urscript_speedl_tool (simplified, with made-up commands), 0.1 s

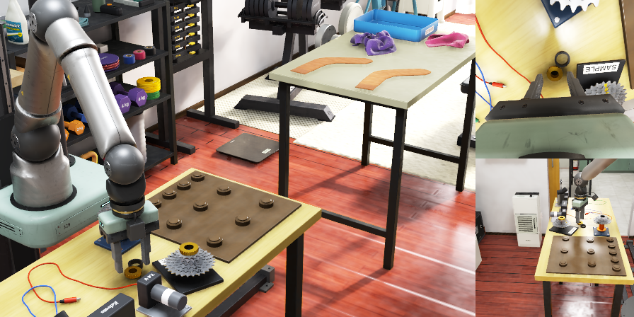R -226 872 1323, 0 100 0, 87 0 50, 48. Camera 900, -1 43 90, 100 1 0

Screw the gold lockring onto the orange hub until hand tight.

speedl(in_tool([0.004, 0.008, 0.052, 0.00, 0.00, 0.00]), a=5)
rq_move(143)
